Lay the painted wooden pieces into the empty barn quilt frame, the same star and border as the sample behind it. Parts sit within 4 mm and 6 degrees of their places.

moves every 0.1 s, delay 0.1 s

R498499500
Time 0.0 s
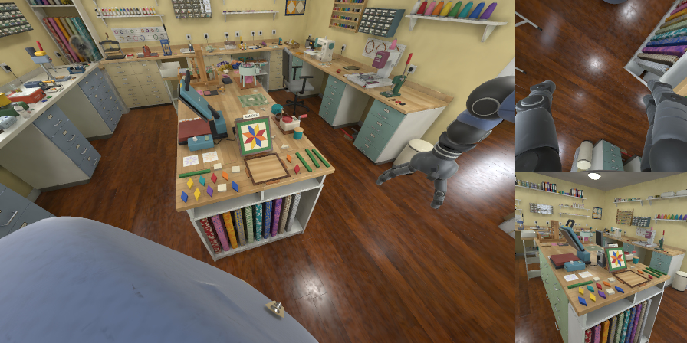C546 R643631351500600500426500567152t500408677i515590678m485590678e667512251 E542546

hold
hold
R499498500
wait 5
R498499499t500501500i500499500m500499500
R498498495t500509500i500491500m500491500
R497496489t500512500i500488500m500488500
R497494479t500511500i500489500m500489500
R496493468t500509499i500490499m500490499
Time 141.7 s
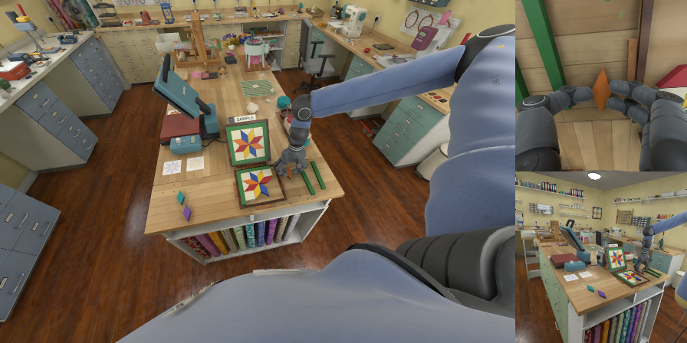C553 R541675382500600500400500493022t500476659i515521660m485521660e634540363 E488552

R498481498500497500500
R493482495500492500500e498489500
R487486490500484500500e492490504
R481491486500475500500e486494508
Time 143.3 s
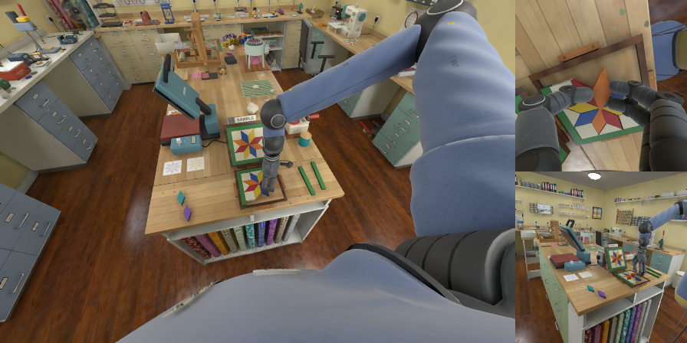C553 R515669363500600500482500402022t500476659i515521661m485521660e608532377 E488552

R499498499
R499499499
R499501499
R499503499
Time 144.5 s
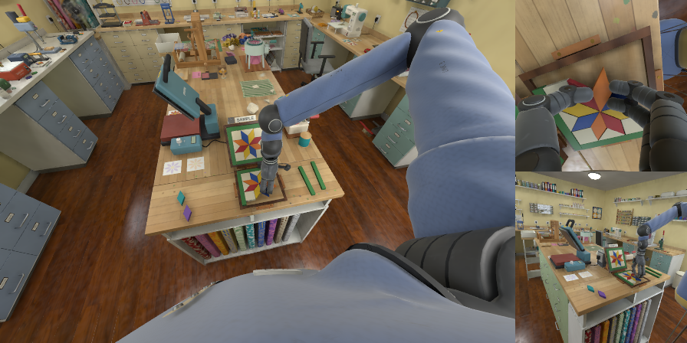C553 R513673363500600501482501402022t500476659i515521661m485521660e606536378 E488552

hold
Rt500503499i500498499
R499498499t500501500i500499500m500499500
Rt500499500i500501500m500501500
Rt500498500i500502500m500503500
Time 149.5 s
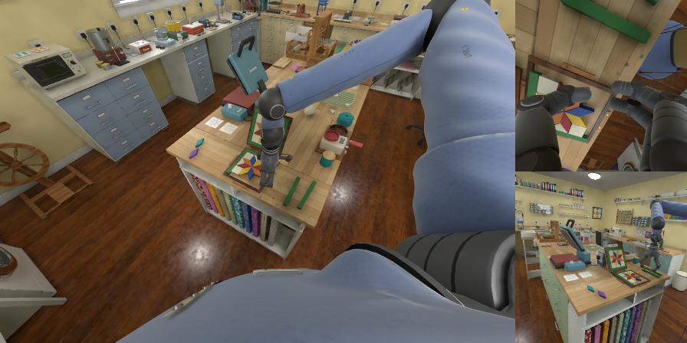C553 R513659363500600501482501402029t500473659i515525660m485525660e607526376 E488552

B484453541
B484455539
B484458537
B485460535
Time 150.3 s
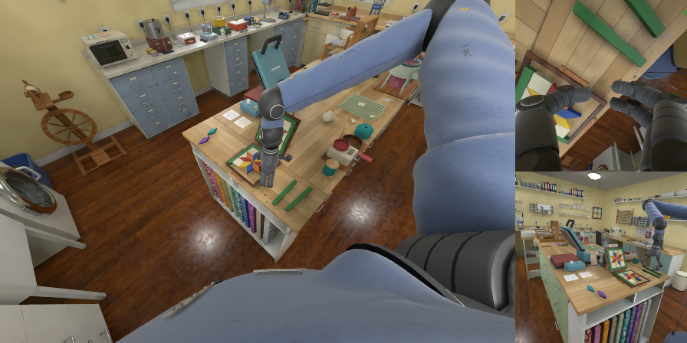C553 R512659364500600501482501402029t500473659i515525660m485525660e607526376 E488552

B491475522
B492479519
B493482516
B494485513
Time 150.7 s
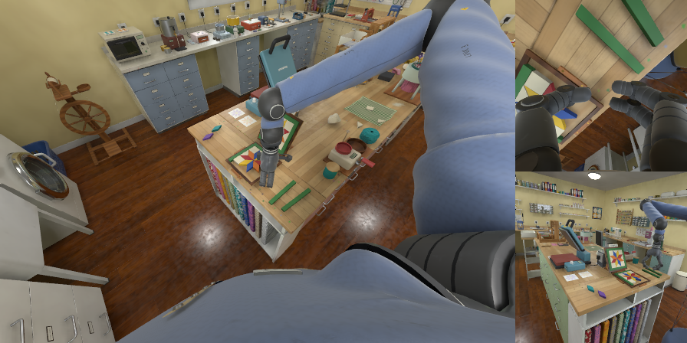C553 R512659363500600501482501402029t500473659i515525660m485525660e607526376 E488552

B496489509
B498493506
hold
B499498502
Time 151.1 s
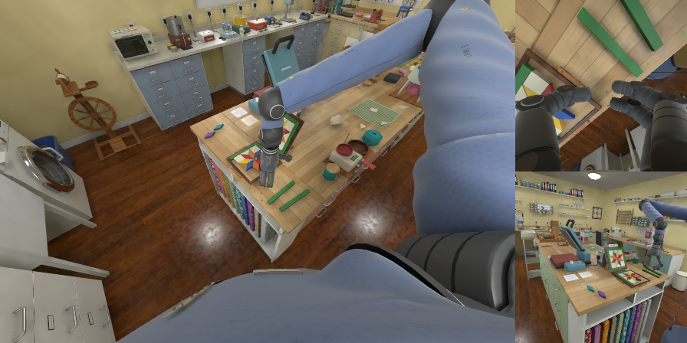C553 R512659363500600501482501402029t500473659i515525660m485525660e607526376 E488552

B498496504
B497493507
B496489509
B495486512
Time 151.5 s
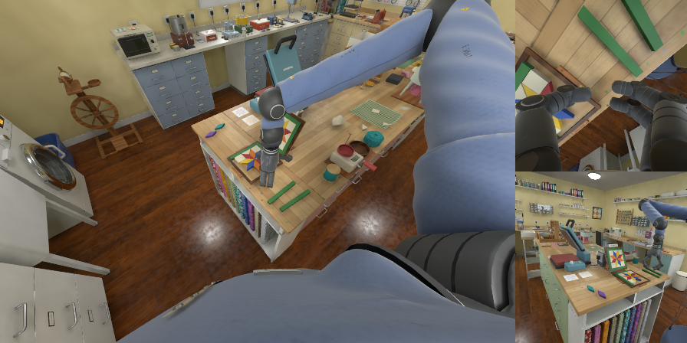C553 R513659363500600501482501402029t500473659i515525660m485525660e608526376 E488552

B493482516
B492478519
B491475522
B490472525
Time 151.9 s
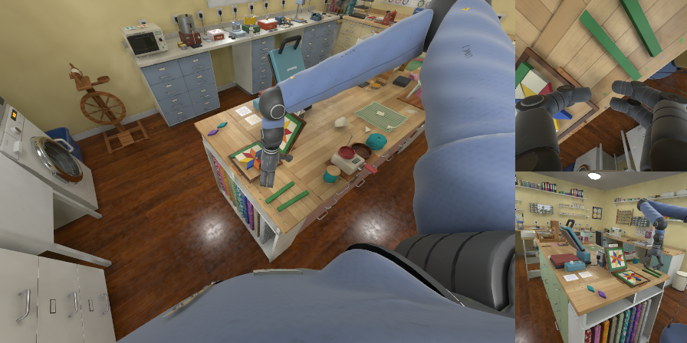C553 R513659363500600501482501402029t500473659i515525660m485525660e608526376 E488552

B489469528
B487466530
B486462533
B486460535
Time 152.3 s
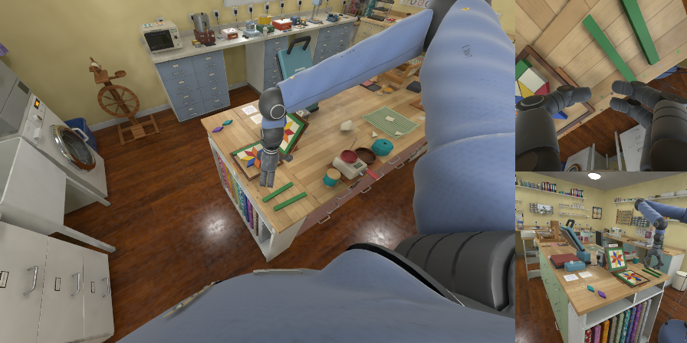C553 R513659363500600501482501402029t500473659i515525660m485525660e608526376 E488552

B486458537
B485455539
B484454540
B483452542
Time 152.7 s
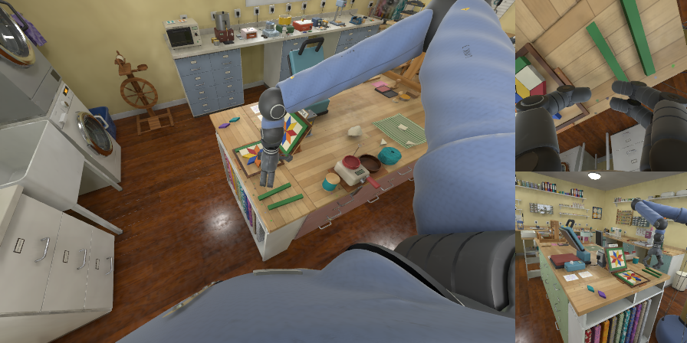C553 R513659363500600501482501402029t500473659i515525660m485525660e608526376 E488552

B482450544
B482448545
B482447546
B482446547
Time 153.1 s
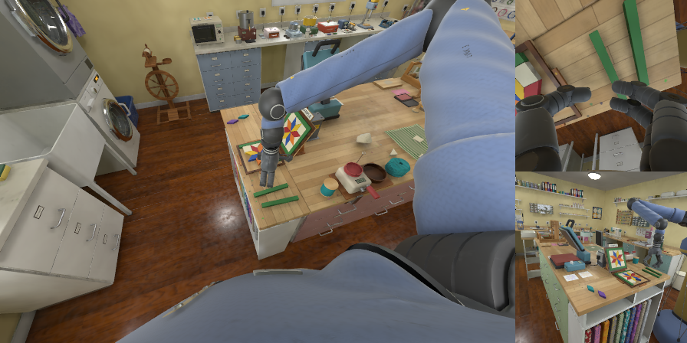C553 R513659363500600501482501402029t500473659i515525660m485525660e608526376 E488552

B482445548
B481445548
B481446547
B482445548
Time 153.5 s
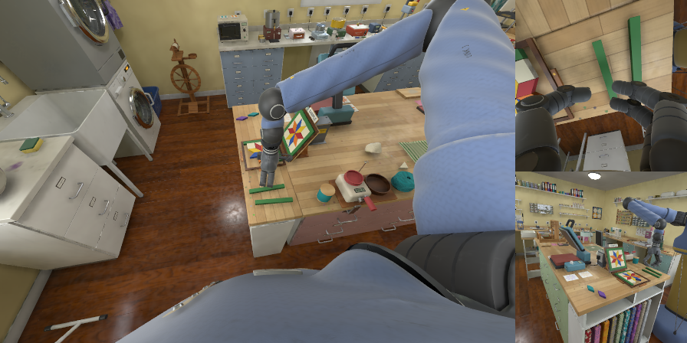C553 R513659363500600501482501402029t500473659i515525660m485525660e608526376 E488552

B482445548
B481446547
B482447546
B482448546
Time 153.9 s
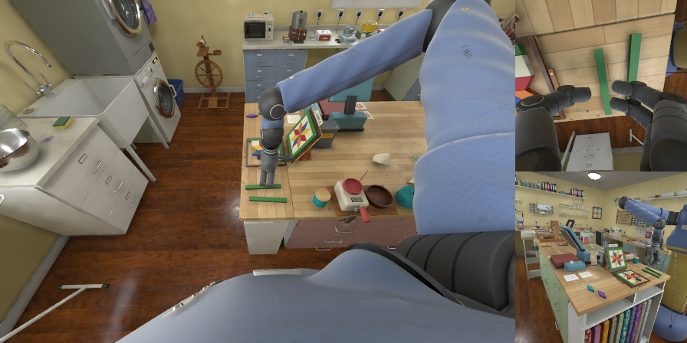C553 R513659363500600501482501402029t500473659i515525660m485525660e607526376 E488552

B482449544
B483451542
B484453542
B485455540
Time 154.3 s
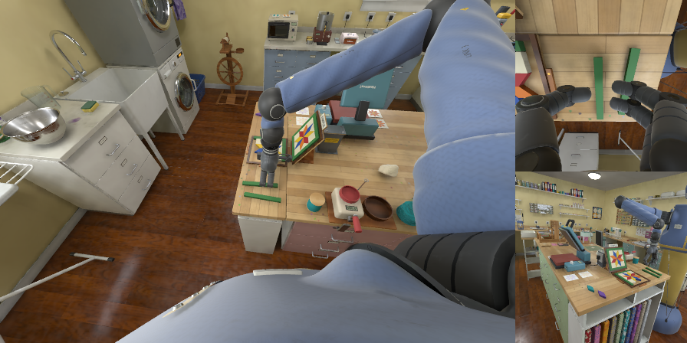C553 R513659364500600501482501402029t500473659i515525660m485525660e607526376 E488552

B485457538
B486459535
B487462533
B487465531
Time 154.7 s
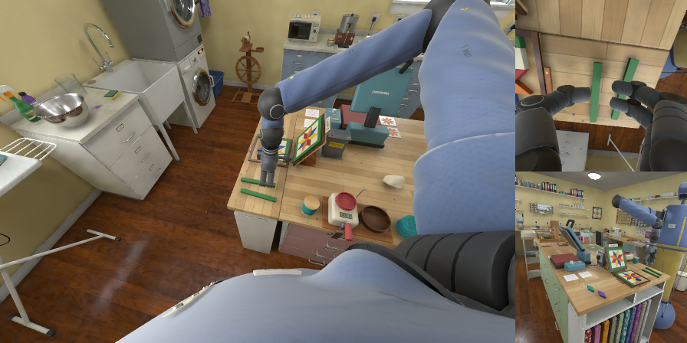C553 R512659363500600501482501402029t500473659i515525660m485525660e607526377 E488552

B488467529
B489470526
B490474523
B492477520
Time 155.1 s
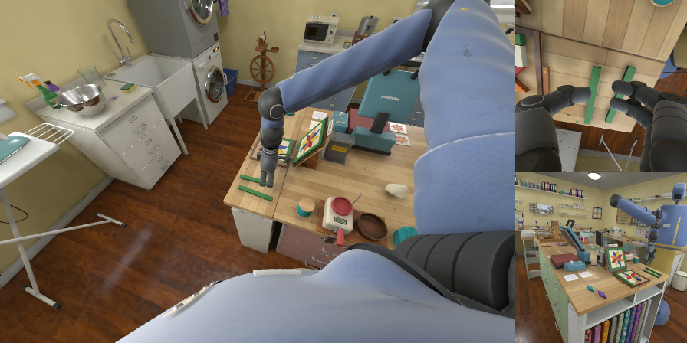C553 R512659363500600501482501402029t500473659i515525660m485525660e607526376 E488552

B493480517
B494484515
B496488511
B497491508
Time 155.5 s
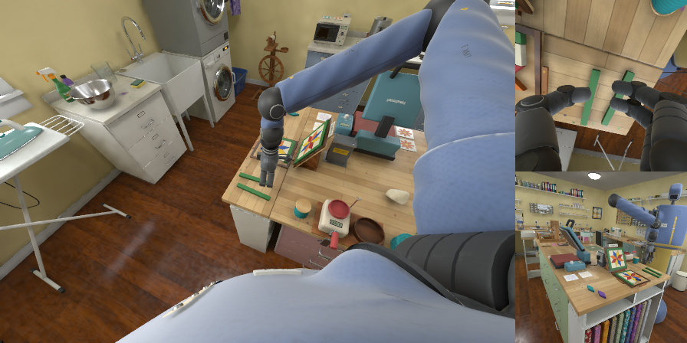C553 R512659363500600501482501402029t500473659i515525660m485525660e607526376 E488552

B498494505
hold
hold
hold
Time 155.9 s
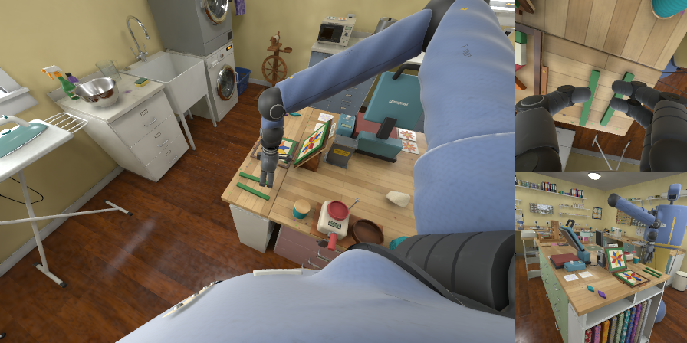C553 R512659363500600501482501402029t500473659i515525660m485525660e607526376 E488552

E497500
E480498
E450495
E416491
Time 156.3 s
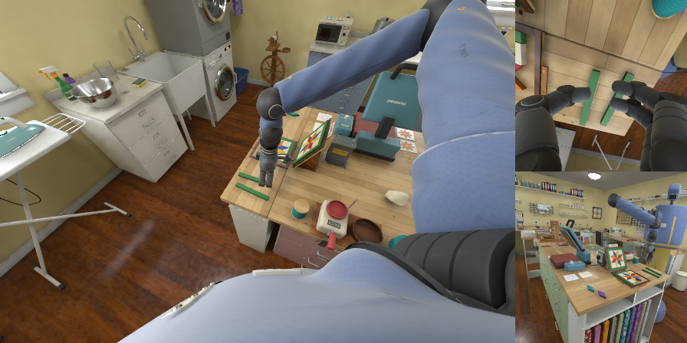C553 R512659363500600501483501401029t500473659i515525660m485525660e607526377 E487552

E388487
E372486
E372486
E387488
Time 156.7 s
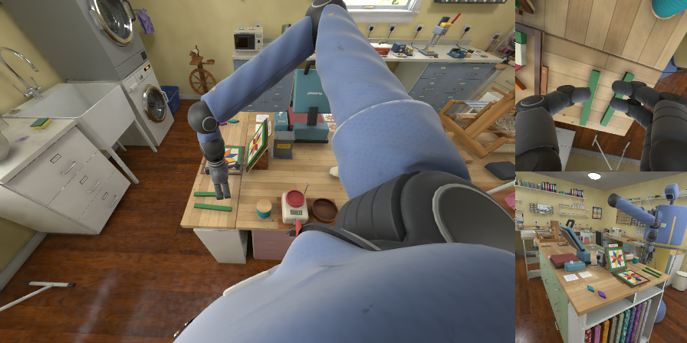C551 R464660358499600501520501402029t500473659i515525660m485525660e547527405 E466550

E416491
hold
hold
hold
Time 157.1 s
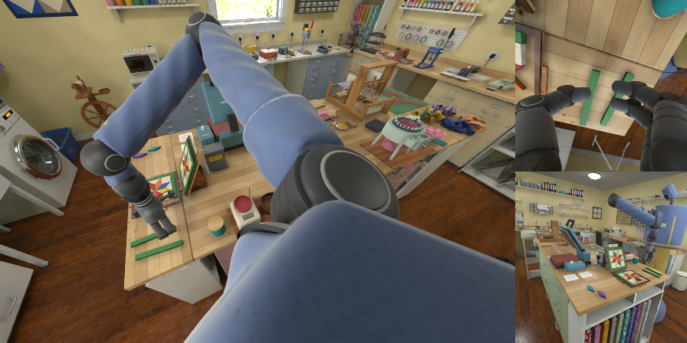C548 R411661327499600501562501421029t500473659i515525660m485525660e464528406 E439547

hold
hold
hold
hold
R506496503
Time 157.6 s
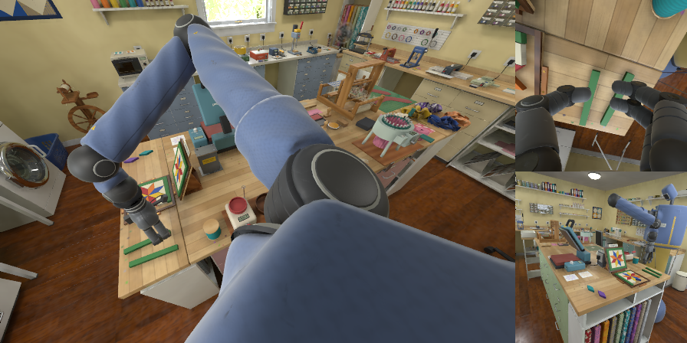C547 R406661323499600500565501424029t500473659i515525660m485525660e456528405 E437547

R514493509500501500500
R525489517500502500500
R535486524500503500500e550495521
R543486530500504500500e563495524
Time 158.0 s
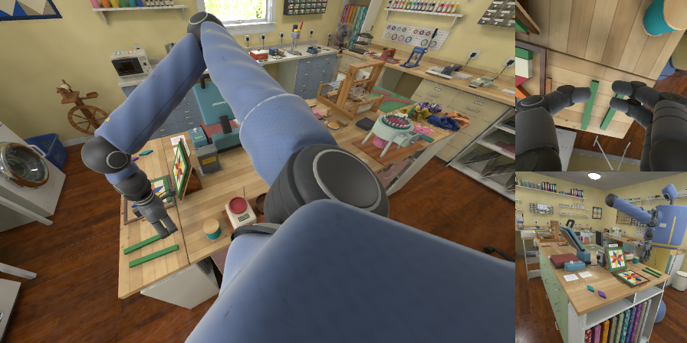C547 R415658329499600500564501423029t500473659i515525660m485525660e465527409 E437547

R547488533500504500500
R547492534501504499500
R546497535501504499500
R542501537501504499500e576514513
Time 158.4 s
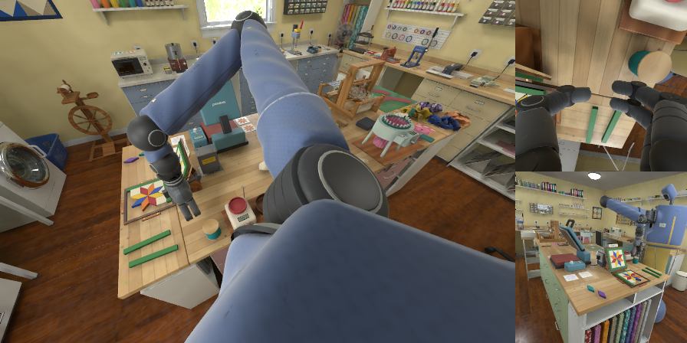C547 R434654344498600500559501419029t500473659i515525660m485525660e494527418 E437547

R537504538500504499500e575515508
R532505543501503499500
R529506549501504499500
R527506553501504499500
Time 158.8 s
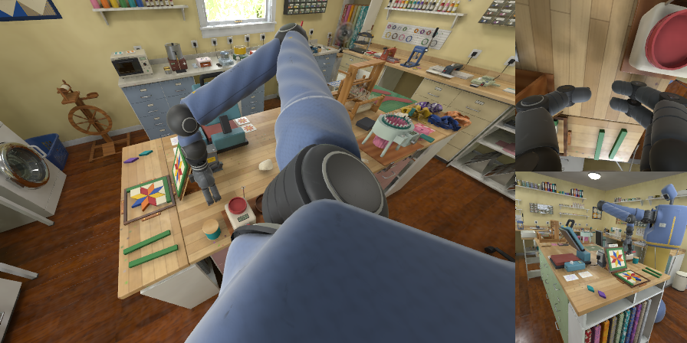C547 R450656363499600500554501416029t500473659i515525660m485525660e528534422 E437547

R527504553501504499500
R532502549501504499500
R537500543502504500500
R531499529502503500500
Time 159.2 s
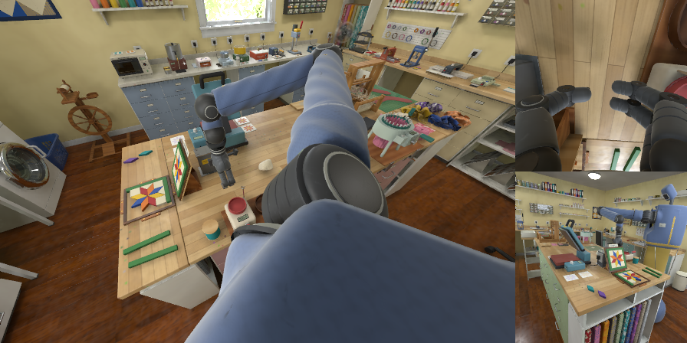C548 R464659385499600499549500413029t500473659i515525660m485525660e559546418 E437547

R516499512
R505499504501501499500
R503498502
R505498501
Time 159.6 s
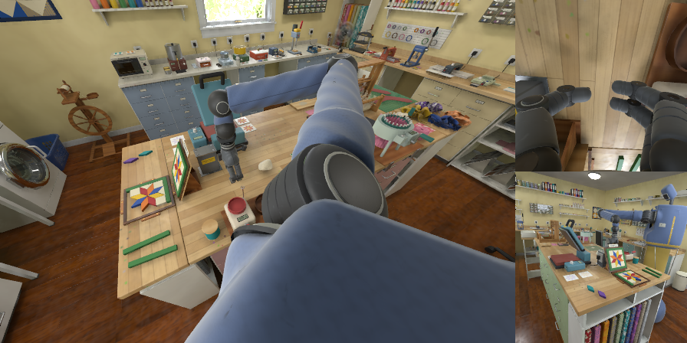C548 R470659391499600500547500412029t500473659i515525660m485525660e572552414 E437547

R506498501
R506498501
R506498501
R505499501501501500500
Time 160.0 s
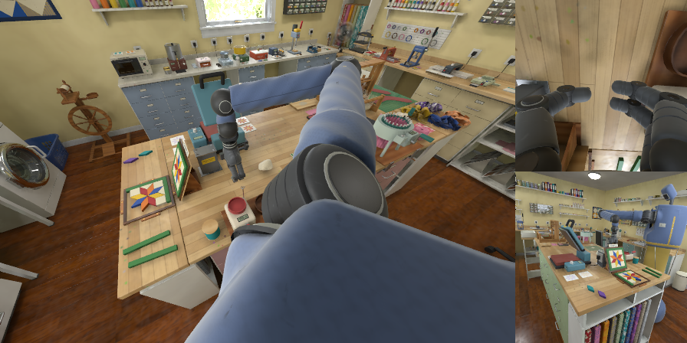C548 R472658392499600500547500412029t500473659i515525660m485525660e575554413 E437547

R505499502
R505498502
R505498501
R506498501
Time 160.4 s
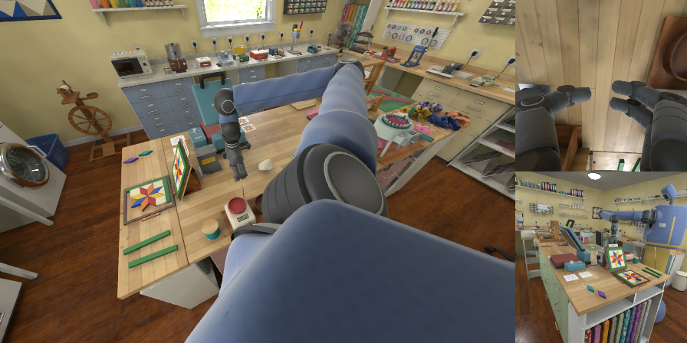C548 R475658394499600501546501411029t500473659i515525660m485525660e578555412 E437547

R506499501500501500500
R505499501
R505498501
R505498501
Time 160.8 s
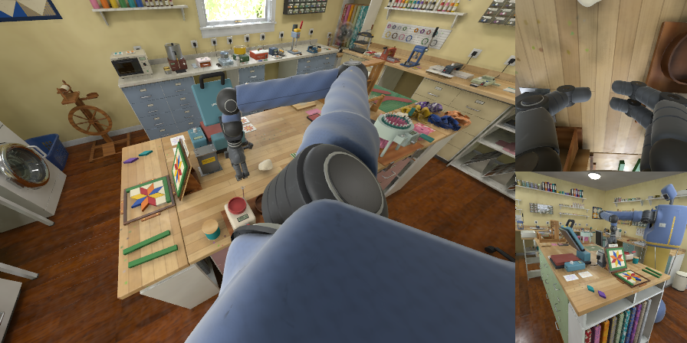C548 R477659395499600500545501411029t500473659i515525660m485525660e581557411 E437547

R505498501
R506498501
R506498501500501500500
R506498501
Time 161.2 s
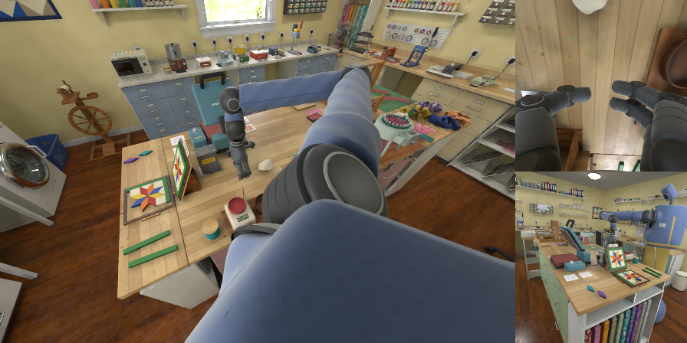C548 R479658396499600500545501411029t500473659i515525660m485525660e584558409 E437547

R515498504500501500500
R529497508500502500500
R541496511500503500500
R550495512501503500500e550489469
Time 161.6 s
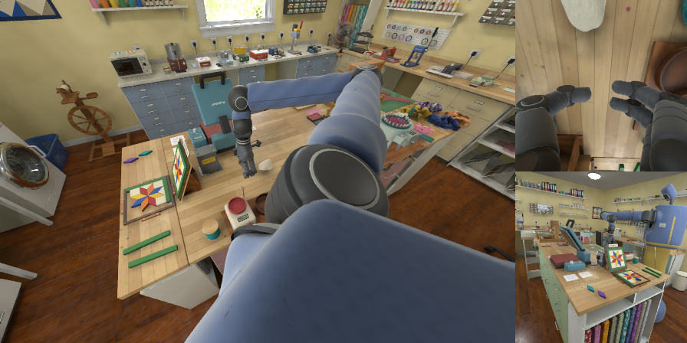C548 R488658399499600500543500410029t500473659i515525660m485525660e592558405 E437547

R555494512501503499500e552488464
R558494511500504499500e553491459
R559495510500504500500e553496455
R560495509500504500500e551497453
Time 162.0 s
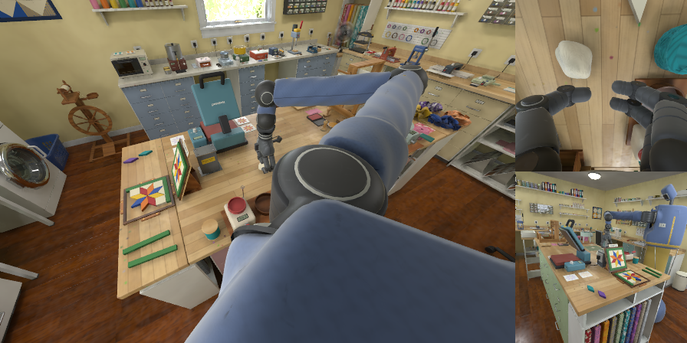C547 R512656404499600500538500407029t500473659i515525660m485525660e614554389 E437547

R561496507500504499500e544497452
R554497505501504499500e538498457
R544499503501503500500e528492464
R538500502500502499500e521488470
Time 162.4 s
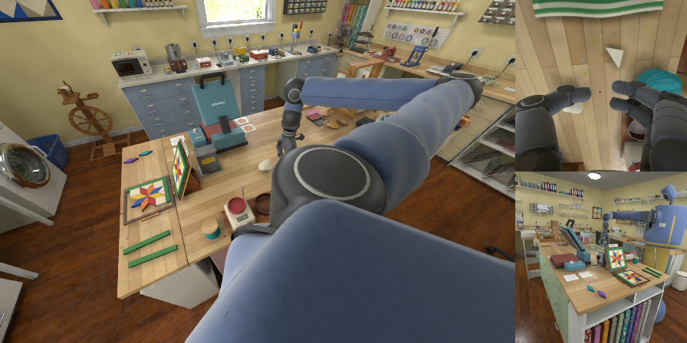C547 R537655408499600500533501405029t500473659i515525660m485525660e633553368 E437547

R542502501500503499500e522491467
R551505500500504499500e525499459
R556509497500504500500e525497455
R557517493500504500500e524500454
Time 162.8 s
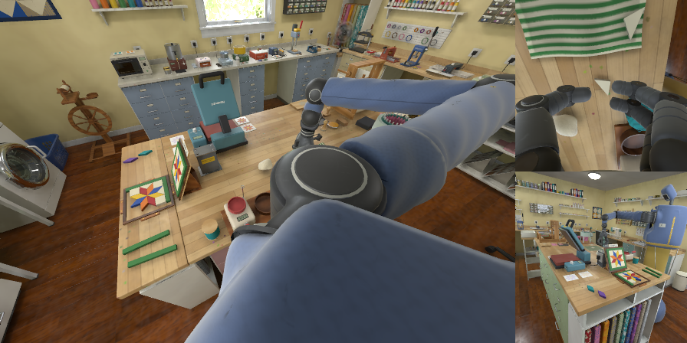C547 R558656408500600500528500404029t500473659i515525660m485525660e644548352 E437547

R552521491501504500500e517491461
R543523491501504500500e508468476
R534520492e502464487
R522514494500502499500e502483492
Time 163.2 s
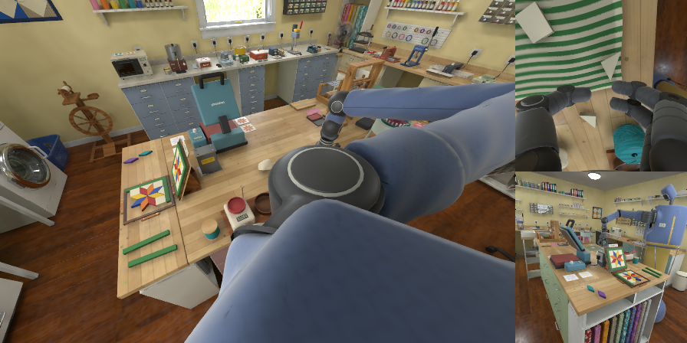C547 R579667405499600500523500403029t500473659i515525660m485525660e651543336 E437547

R512508496
hold
R500499499
hold
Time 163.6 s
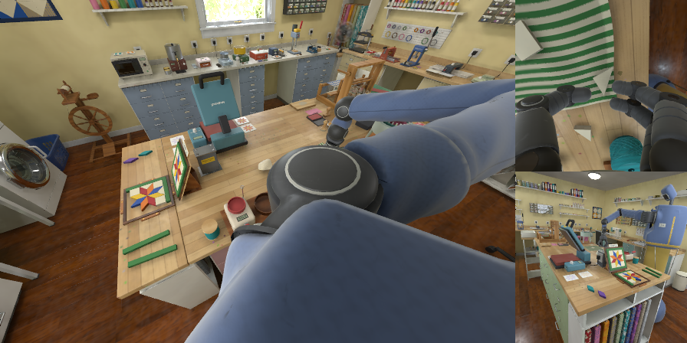C547 R585670404500600500521500402029t500473659i515525660m485525660e652537333 E437547

hold
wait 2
R497499501
hold
hold
